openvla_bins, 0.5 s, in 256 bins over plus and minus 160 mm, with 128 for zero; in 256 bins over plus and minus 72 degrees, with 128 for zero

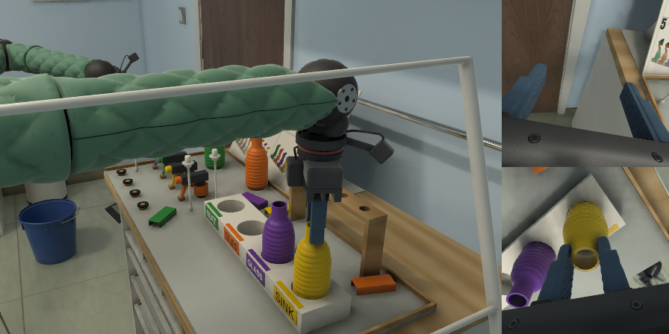R 96 94 680, 0 93 37, 1 37 -93, 26. L -279 -227 1473, 89 29 36, 24 37 -90, 78. Base. Camera 498, 0 -93 -38

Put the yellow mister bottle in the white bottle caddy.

128 135 131 128 128 128 0 128 128 128 128 128 128 181 128 128 128
